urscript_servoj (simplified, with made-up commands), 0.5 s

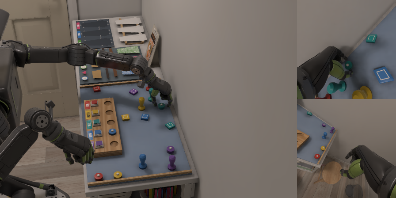R joints 105 99 -70 135 -93 89 -138, 326 -379 1029, 1 0 -100, 99 -13 1, 27, tips 15 18 125, 15 76 126, 7 44 74, -10 40 66, -22 39 60. L joints 74 15 -68 50 55 -58 20, 700 102 829, 1 0 -100, -97 26 -1, 26, tips 15 -19 124, 15 -75 126, 6 -44 74, -10 -40 66, -21 -40 59. Torso joints 334. Base. Camera 368 -1354 2046, 14 77 -62, 98 -17 1
right: servoj([1.8295, 1.7275, -1.2222, 2.3512, -1.6223, 1.5473, -2.4000])
right: rq_move(184)
right: set_thumb([0.015, 0.018, 0.125])
right: set_index([0.015, 0.076, 0.126])
right: set_middle([0.007, 0.044, 0.074])
right: set_ring([-0.010, 0.040, 0.066])
right: set_little([-0.022, 0.039, 0.060])
left: servoj([1.2967, 0.2617, -1.1889, 0.8771, 0.9632, -1.0061, 0.3437])
left: rq_move(186)
left: set_thumb([0.015, -0.019, 0.124])
left: set_index([0.015, -0.075, 0.126])
left: set_middle([0.006, -0.044, 0.074])
left: set_ring([-0.010, -0.040, 0.066])
left: set_little([-0.021, -0.040, 0.059])
set_torso([0.334])
set_base([0.000, 0.000, 0.0000])

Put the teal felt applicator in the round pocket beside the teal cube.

right: rq_move(185)
right: set_ring([-0.010, 0.040, 0.065])
right: set_little([-0.021, 0.039, 0.060])
left: servoj([1.2954, 0.2603, -1.1891, 0.8759, 0.9620, -1.0043, 0.3441])
left: rq_move(253)
left: set_thumb([0.015, -0.031, 0.124])
left: set_index([0.015, -0.061, 0.126])
left: set_middle([0.006, -0.044, 0.073])
left: set_little([-0.021, -0.040, 0.060])
set_base([0.000, 0.000, 0.0001])
